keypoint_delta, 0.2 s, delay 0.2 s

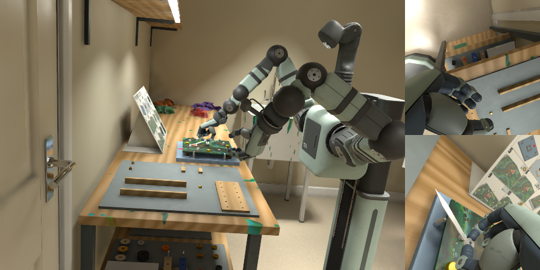R 50 405 1503, -1 100 0, -92 0 39, 2, tips 14 28 90, 16 48 92, 6 37 53, -9 36 48. L 101 232 873, -61 24 76, -15 -97 19, 25, tips 12 -21 105, 18 -58 106, 4 -58 106, -10 -58 102. Base. Camera 500, 2 24 97, 100 -9 0

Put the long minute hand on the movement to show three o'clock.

R515501597488501494511501508t501505498i501494497m500500500r500499500 L500500500500496500501504499t500500500i500500500m500500500 B500500500
